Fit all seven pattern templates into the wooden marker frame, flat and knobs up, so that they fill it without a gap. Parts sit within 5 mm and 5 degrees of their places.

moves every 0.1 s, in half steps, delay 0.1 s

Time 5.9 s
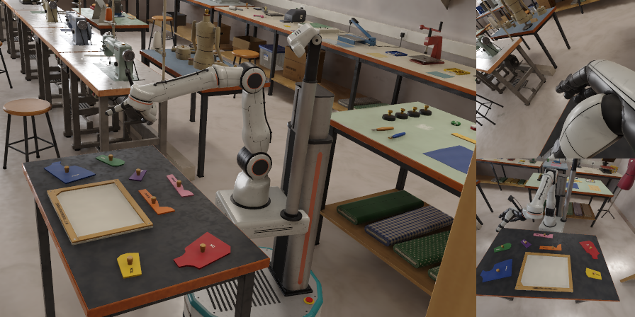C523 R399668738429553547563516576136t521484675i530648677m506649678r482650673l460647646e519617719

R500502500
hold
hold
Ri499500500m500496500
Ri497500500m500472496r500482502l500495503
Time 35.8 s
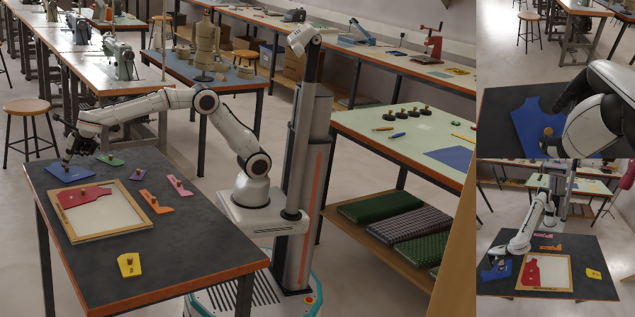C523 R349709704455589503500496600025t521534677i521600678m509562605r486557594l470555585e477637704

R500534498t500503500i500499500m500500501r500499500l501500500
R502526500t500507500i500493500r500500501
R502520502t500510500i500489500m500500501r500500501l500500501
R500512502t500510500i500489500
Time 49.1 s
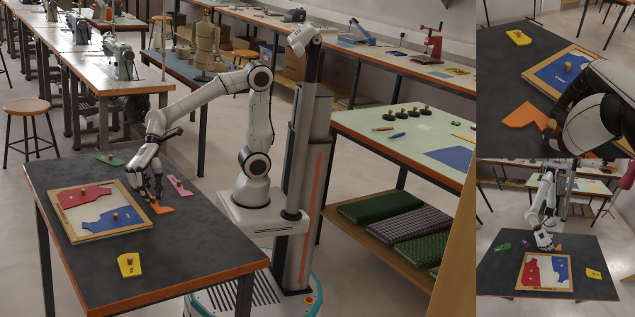C523 R441717655531591472438497421003t522549677i522586678m509561606r486557594l470555584e527616723

R500498502t500502499i500497499m500500496r500500497l501501497
Rt500504499i500496499m500499495r500500496
Rt500505499m500500495r500500496l501501496
Rm500500496r500501496l500501497
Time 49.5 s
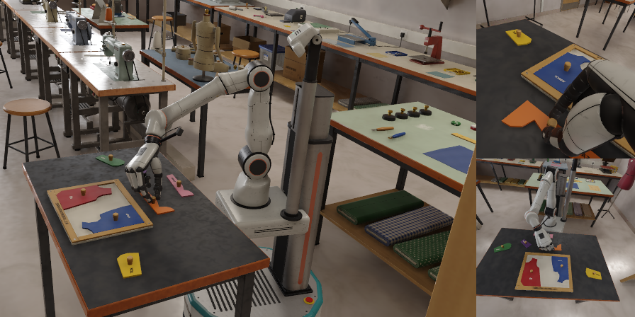C523 R441717655531591472438497421002t522550677i522584678m509561601r486557590l470556581e527616723

Rm500501497
Rm500500497r500501498l500500498
Rm500500498r500501498
hold
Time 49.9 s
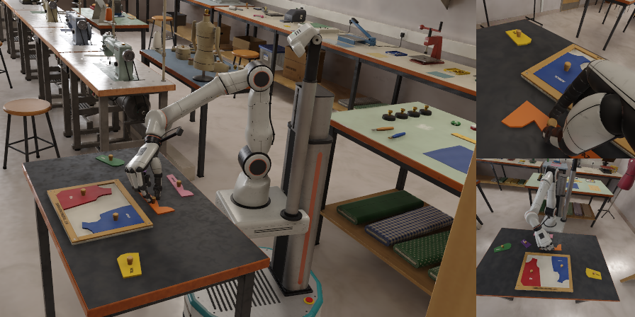C523 R441717655531591472438497421002t521550677i522584678m509562597r486558587l469557578e527616723

R500490500
R500482500
R502468502
R502458502
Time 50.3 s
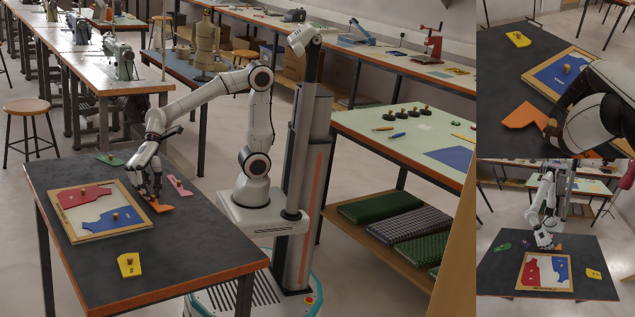C523 R441713655531591472438497421002t521550677i522584678m509562597r486559586l469557578e529616724

R498458502500506500500
R494464504500514500500
R492470506500524500500
R492472508500532500500
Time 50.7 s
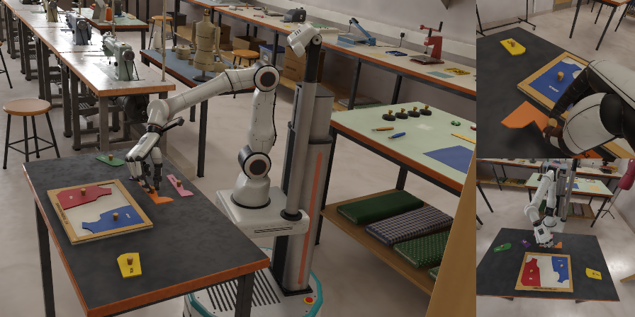C523 R439706656528591469430497428002t521550677i522584678m509562597r486559586l469557578e535616725

R492482508500534500500
R490494507500536500500
R488498505500536500500
R490498505500536500500
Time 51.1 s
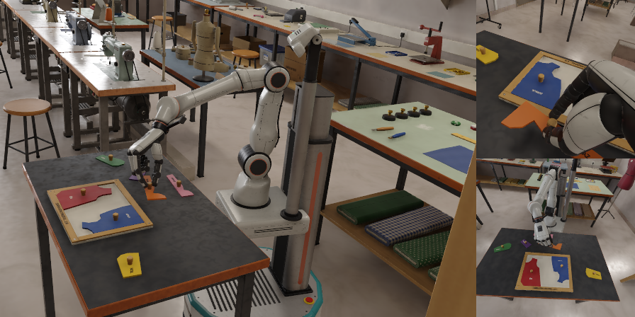C523 R436704657519590462414497450002t521550677i522584678m509562597r486559586l469557578e544617728

R490498507500536502500
R490500507502536502500
R492500506502534502500
R492498504500530502500
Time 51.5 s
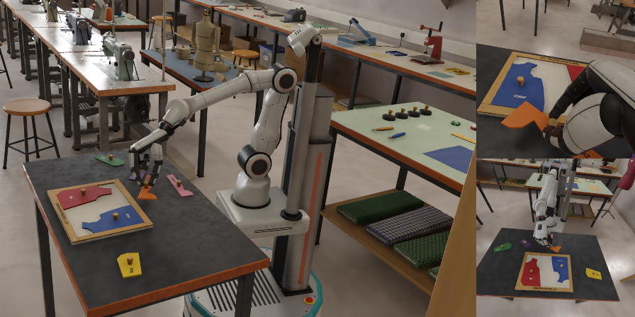C523 R433704658509591458403497474002t521550677i522584678m509562597r486559586l469557578e551619731

R492498504500528500500
R492498504502524500500
R494500502502522500500
R496500502500522500500
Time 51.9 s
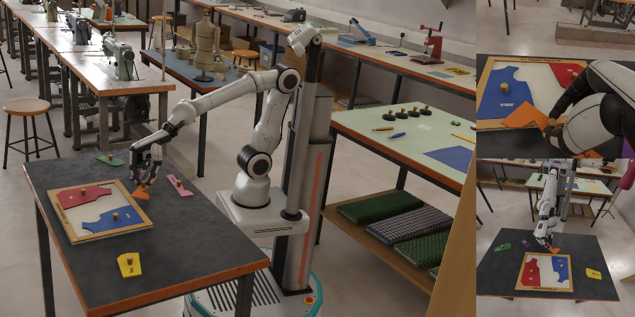C523 R431704658500591458400498494002t521550677i522584678m509562597r486559586l469557578e553619734

R494498504500522500500
R494498504502522500500
R494500502502522500500
R494500502500524500500
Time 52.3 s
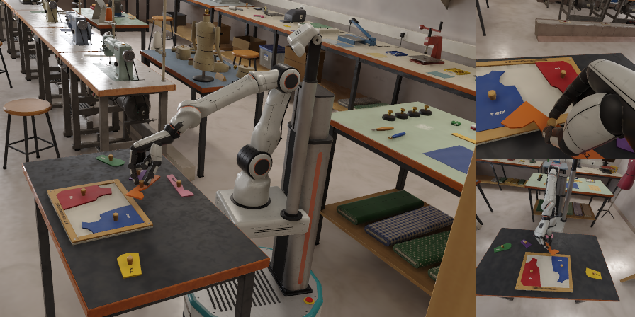C523 R429704659493591458401497511002t521550677i522584678m509562597r486559586l469557578e552620737

R492500504500528500500
R490500503500532500500t502504499
R490500501502534500500
R490500501502536500500
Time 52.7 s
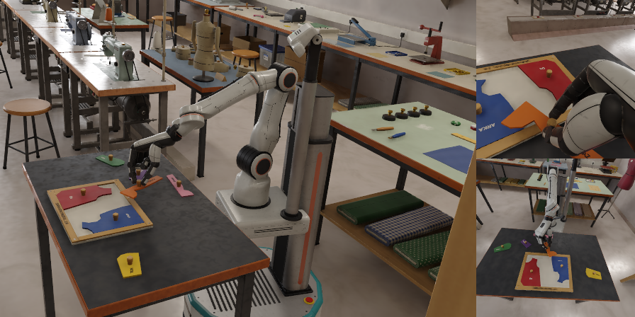C523 R427704660484591461406497533002t522550677i522584678m509562597r486559586l469557578e549619737

R488500503500536500500
R488500503500536498500
R488502503500538498500
R488502503502538498500
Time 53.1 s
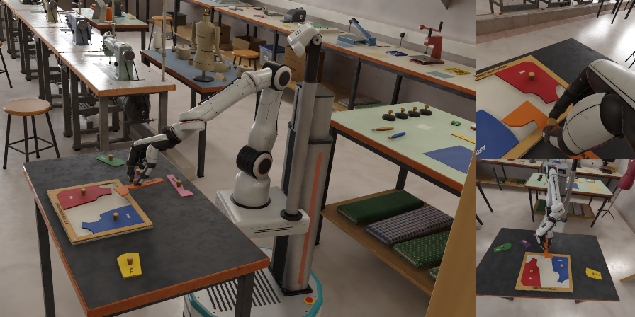C523 R423703661473590467419497558002t522550677i522584678m509562597r486559586l469557578e542617734

R490502503502536498500
R490502501500538500500
R488502501500538500500
R488502503500536498500
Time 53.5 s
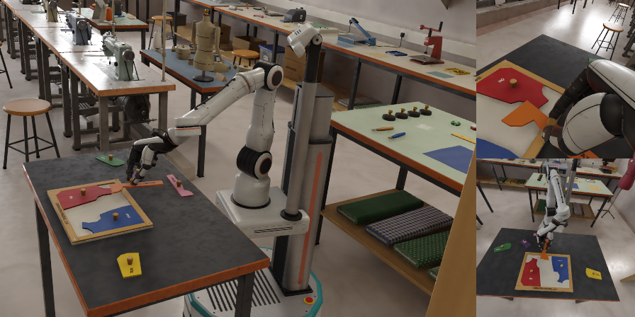C523 R420703662465590476438497578002t522550677i522584678m509562597r486559586l469557578e533616726

R488502503500538498500
R488502503500538498500
R488504501502536498500
R488502503502536498500
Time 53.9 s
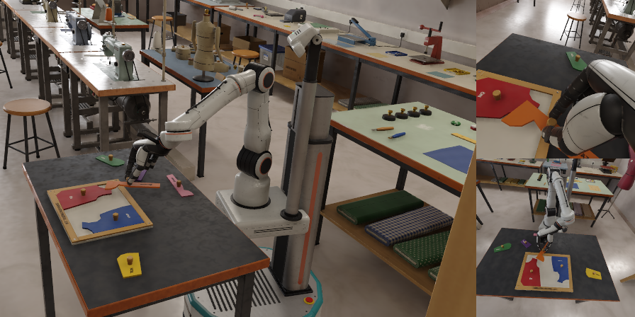C523 R417703663460591487462497593002t522550677i522585678m509562597r486559586l469557578e524617716

R486502503500536498500
R486502503500538498500
R486502503500538500500
R486500503500536500500
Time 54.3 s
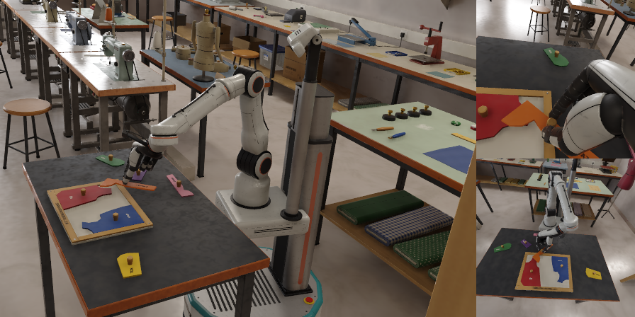C523 R414703664458591498490497599002t522550677i522584678m509562597r486559586l469557578e515620706

R486500503500536500500
R486502503500536500500
R486502503500536500500
R486500503500536498500
